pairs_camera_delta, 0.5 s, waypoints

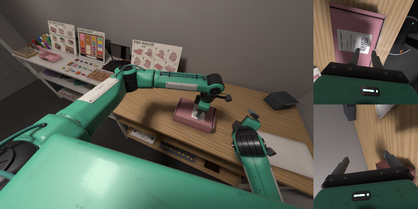R 429 81 542, 53 -28 80, -27 84 47, 110. L 240 44 620, 0 62 79, -40 72 -56, 37. Base. Camera 639, 0 -62 -79

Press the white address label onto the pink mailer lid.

R: position x=-1 y=+0 z=+0 rotation rx=+0.0 ry=+0.0 rz=+0.0 | L: position x=-99 y=-48 z=-22 rotation rx=+0.0 ry=+0.6 rz=+0.5 grip=+73 | base forward=+1 left=+0 turn_left=+0.0
